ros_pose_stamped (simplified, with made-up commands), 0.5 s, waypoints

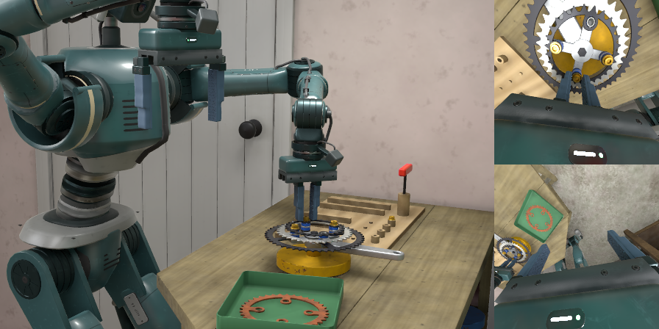R 436 -400 1205, 0 1 -100, -39 -92 0, 110. L 449 80 948, 0 0 -100, -71 -70 0, 20. Base. Camera 945 -1261 1339, -42 89 -20, 90 43 1
right_pose: {position: {x: 0.4358, y: -0.4000, z: 1.2051}, orientation: {x: -0.980, y: 0.197, z: 0.003, w: 0.003}}
right_gripper: {position: 0.1100}
left_pose: {position: {x: 0.4491, y: 0.0797, z: 0.9479}, orientation: {x: 0.922, y: -0.386, z: -0.001, w: 0.000}}
left_gripper: {position: 0.0199}
base: {forward: 0.0000, left: 0.0000, turn_left: 0.000}

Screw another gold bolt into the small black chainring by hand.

right_pose: {position: {x: 0.4355, y: -0.3997, z: 1.2054}, orientation: {x: -0.981, y: 0.194, z: 0.004, w: 0.001}}
left_pose: {position: {x: 0.4491, y: 0.0789, z: 0.9487}, orientation: {x: 0.993, y: 0.121, z: 0.000, w: 0.000}}
